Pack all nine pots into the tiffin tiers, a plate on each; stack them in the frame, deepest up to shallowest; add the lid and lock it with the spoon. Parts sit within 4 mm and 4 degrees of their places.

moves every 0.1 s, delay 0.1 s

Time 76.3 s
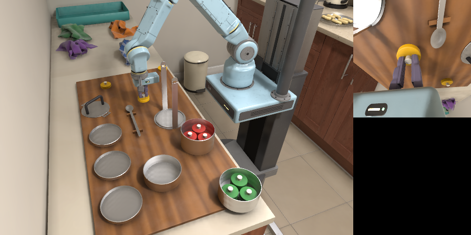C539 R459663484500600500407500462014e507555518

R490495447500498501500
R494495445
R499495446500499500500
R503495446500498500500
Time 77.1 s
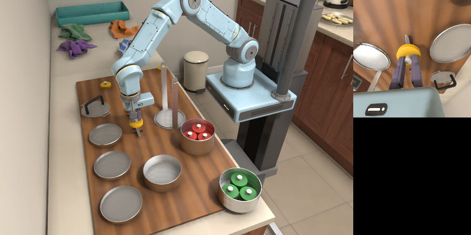C539 R459659438500600500409500459014e506567491

R525495452500498500500e512511473
R528494452499498501500
R528495453
R528495453500499500500
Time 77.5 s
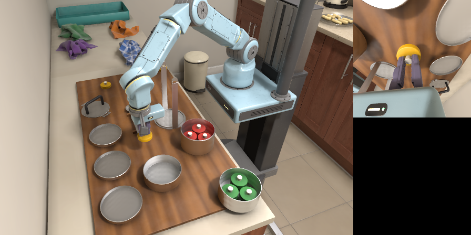C539 R470657416499600500410499456014e512572479

R528496452500498500500
R527498453
R526500456500499500500
R523504461
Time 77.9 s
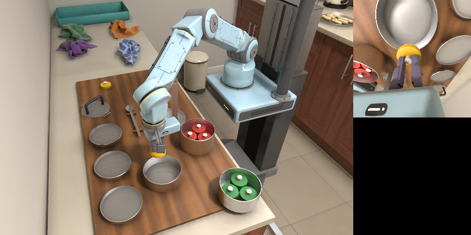C539 R483655396499600500411499455014e519580465

R516508472
R509510485
R503506494
hold
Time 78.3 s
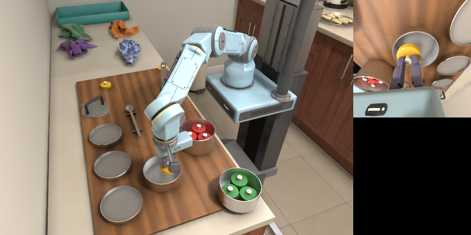C539 R490658384499600500411500454014e524590456

hold
hold
R500508500
R499518500
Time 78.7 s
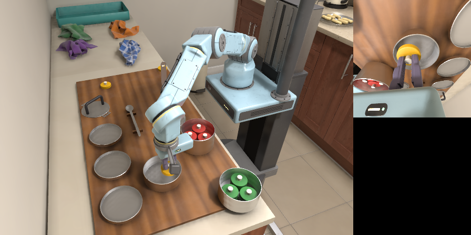C539 R490658383499600500411499454014e524590456

R499524500
R500524500e493511499
R501518499e495509499
R501512499
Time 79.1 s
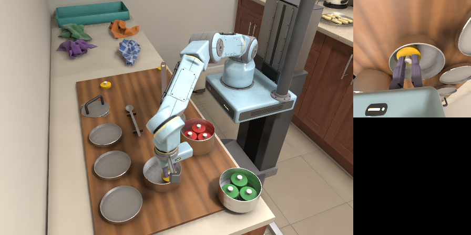C539 R490668383499600500411499454014e523594455

R502505498
hold
hold
hold
R500500500500500500510
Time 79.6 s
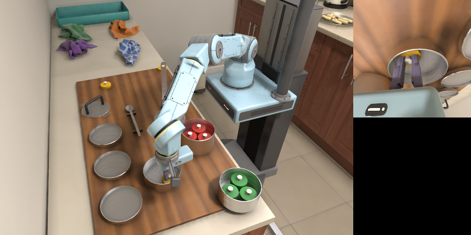C539 R491670383499600500411499454014e522596454

R500500500500500500506
hold
hold
hold
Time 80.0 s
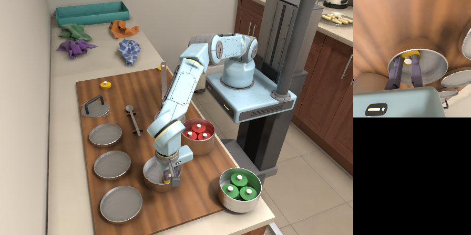C539 R491670383499600500411499454020e522596454

hold
R499494500
R498487499
R498480499
R500477500
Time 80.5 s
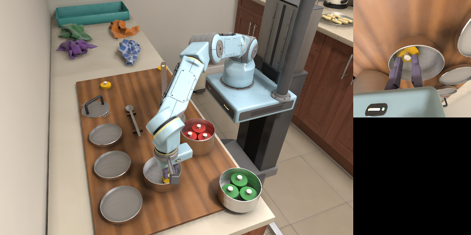C539 R490667382499600500411499454020e522595455

R500479500
R500486500
R500493500
hold
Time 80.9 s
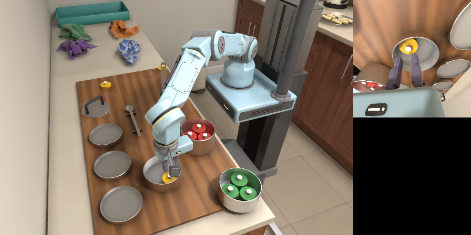C539 R490659382499600500411499454020e524592455

hold
hold
B500504500
B500515500
R500501499 B500530500
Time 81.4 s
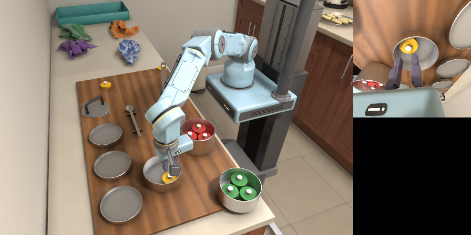C539 R491659382499600500411499454020e524592455

B500543500
B500551500
B500553500
B500549500
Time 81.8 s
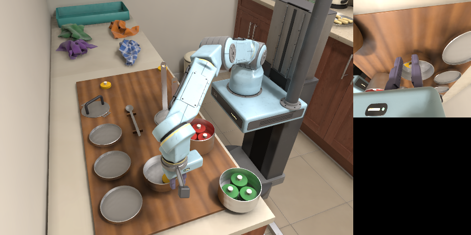C539 R497659364499600500411499454020e530592439

B500540500
B500526500
B500510500
hold
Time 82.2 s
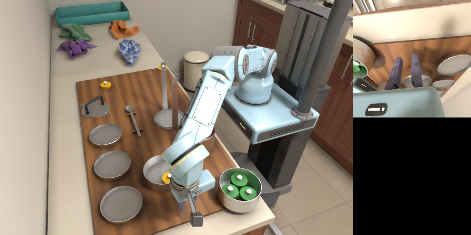C539 R503659349499600500411499454020e536592423

hold
hold
hold
hold
R496498508500500500507
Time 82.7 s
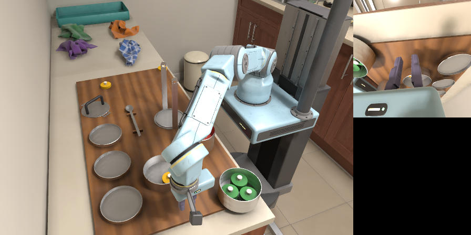C539 R502659350499600500411499454020e536592423

R491496518
R483496532
R479498543
R476500549
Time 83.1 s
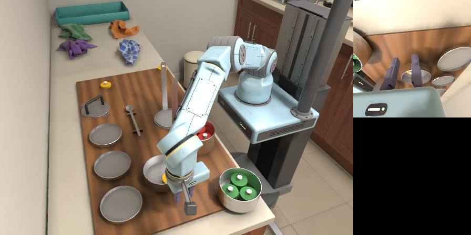C539 R498658357499600500411499454027e533585428

R475501550
R475502550
R475502550e484482533
R475502550e484485533
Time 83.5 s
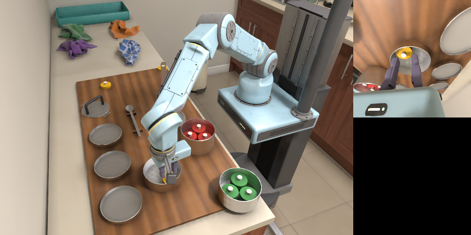C539 R487658378499600500411499454027e526573442

R474502551e486487532
R475502550e488489531
R475502550
R475502550
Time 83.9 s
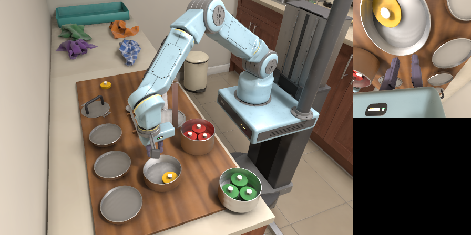C539 R476659400499600500411499454027e520567456

R475502549
R474503550
R474503550
R475502550e488499531
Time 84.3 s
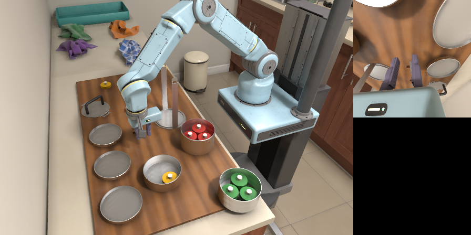C539 R464660422499600500411499454027e515565468

R475502551
R475502550
R475502549
R474502550
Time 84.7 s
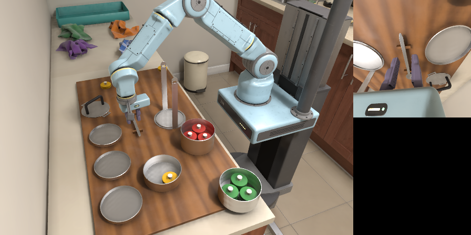C539 R453661443499600500411499454027e510565481

R475503550
R476503549e489509529
R475502550
R474502550
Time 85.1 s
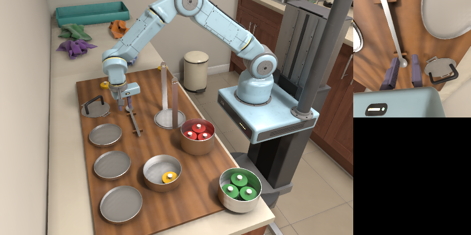C539 R442662465499600500411500454027e506567493

R475502550
R475503549
R475503550
R475502550
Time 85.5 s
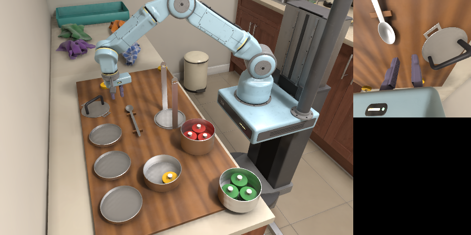C539 R431663487499600500411500454027e501573504

R475502551
R475503550e488527525
R475503549
R476503547
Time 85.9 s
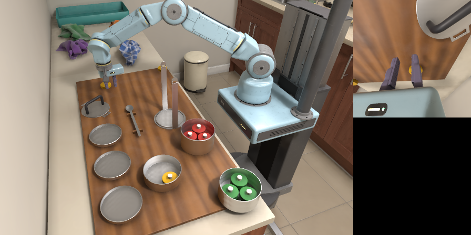C539 R419664508500600500411500454027e496583514

R478502543
R483502532
R489501520
R495500509
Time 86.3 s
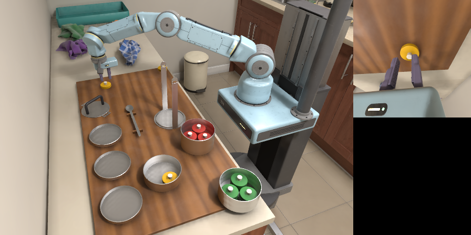C539 R410665526500600500411500454027e490598520

hold
hold
hold
R500505500
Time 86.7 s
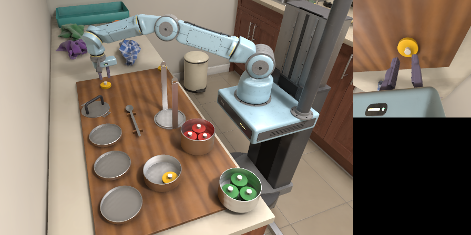C539 R409665529499600501411500454027e489601521

R500510500
R501514501
R501515501
R501512500
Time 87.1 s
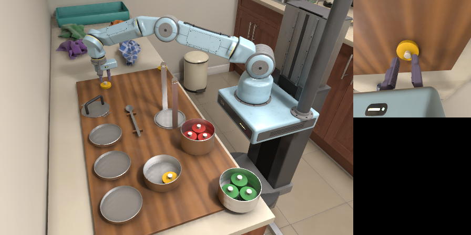C539 R409669529499600501411500454027e489602521

R500508500
R501504500
hold
hold
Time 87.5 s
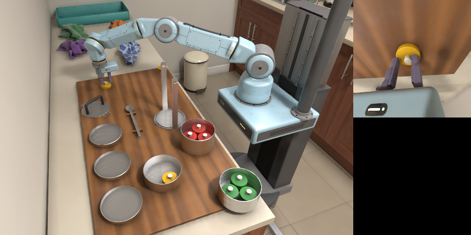C539 R409673529499600501411500454027e489603522

R500500500500500500473
hold
hold
hold
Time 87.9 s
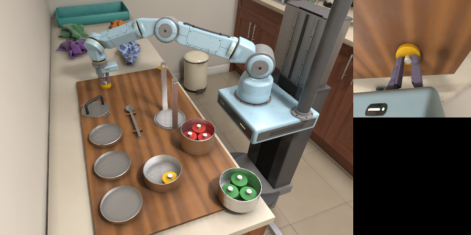C539 R409673529499600501411500454015e489603522

hold
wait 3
R500495499
R501491496
R506489486
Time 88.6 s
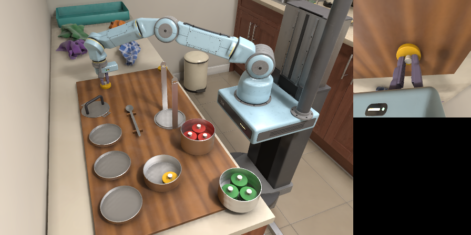C539 R409672529499600501411500454014e489602522

R512490474
R518491462
R521492454e511466485
R522493451
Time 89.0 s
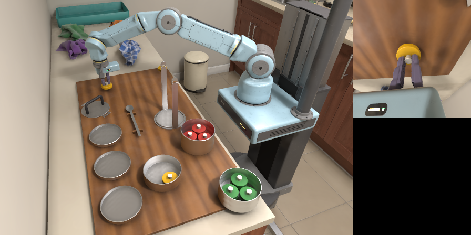C539 R414668519499600501411499454014e492591518

R522494452
R523495451
R523495452
R522494453
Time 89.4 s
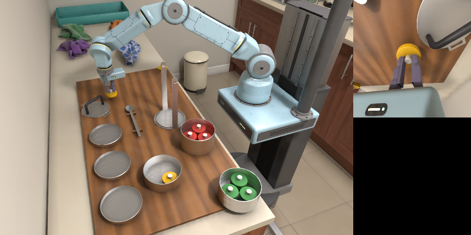C539 R424665497499600501411499454014e497579509

R522494453e509485479
R522495452
R522495452
R522494451
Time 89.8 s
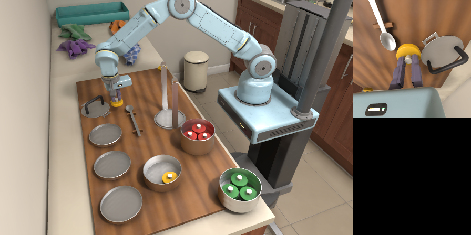C539 R434663477499600501411499454014e502572499

R522495451
R522495452
R522495453
R523494452e508495477
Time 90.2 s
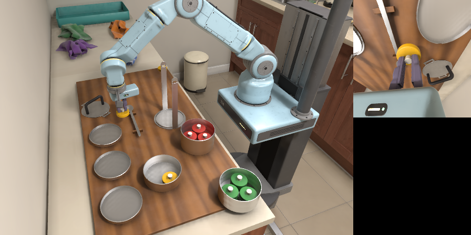C539 R444661456499600500411499454014e507567487

R522494452
R522495451
R522495451
R522495452
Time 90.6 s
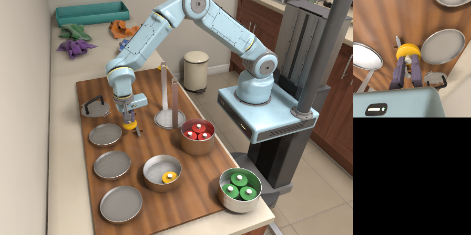C539 R454659435499600500411499454014e511565476

R522495452
R522495451
R521495452e508506475
R522496453
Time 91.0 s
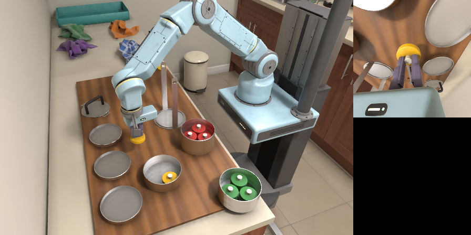C539 R464656414499600500411499454014e516566464

R522497453
R521500455
R518504460
R512507472
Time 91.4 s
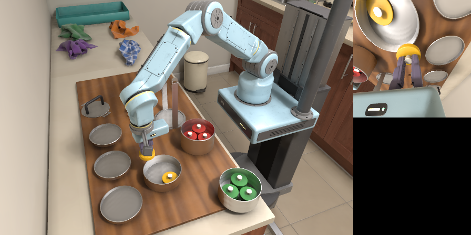C539 R474655394499600500411500454014e520570452

R507509485
R502506494
hold
hold
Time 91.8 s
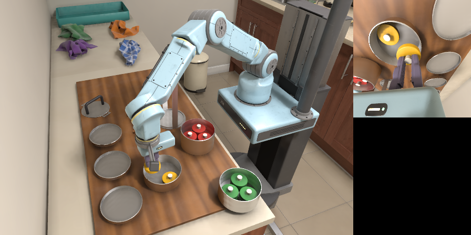C539 R477658386499600500411499454014e521574446

hold
hold
hold
R500500501
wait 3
